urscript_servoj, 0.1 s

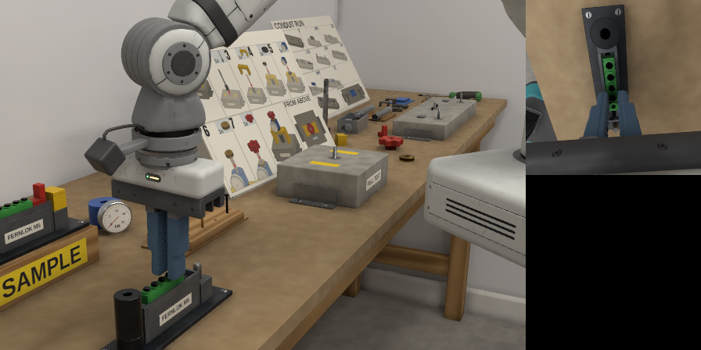R joints -93 51 77 -4 52 150, 44 648 70, 6 0 -100, 82 57 5, 10. Torso joints 498. Camera -588 860 362, 85 -44 -28, -46 -89 0
servoj([-1.6162, 0.8848, 1.3518, -0.0748, 0.9047, 2.6210])
rq_move(231)
set_torso([0.498])

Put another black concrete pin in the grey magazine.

rq_move(206)
